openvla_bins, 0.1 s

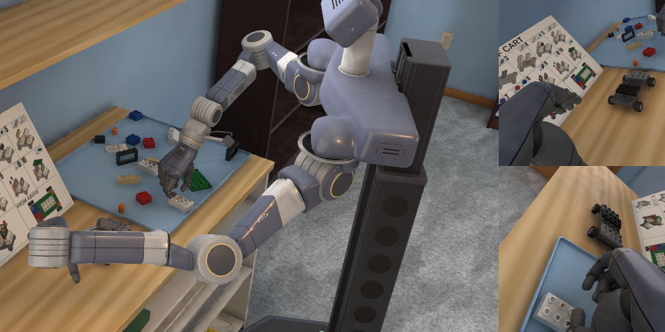R -194 77 1810, -13 85 51, -56 36 -75, 13, tips 17 27 107, 18 66 107, 6 43 74, -10 40 66, -22 39 59. L -371 181 1379, 2 62 78, 42 71 -57, 96, tips 15 12 123, 21 -106 124, 4 -106 125, -13 -107 122, -28 -104 102. Base. Camera 1098, 11 -84 -53

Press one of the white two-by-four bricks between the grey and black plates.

130 127 130 128 128 128 36 128 128 128 128 128 128 128 128 128 128 128 128 128 128 128 128 128 128 128 128 128 255 128 128 128 128 128 128 128 128 128 128 128 128 128 128 128 128 128 128
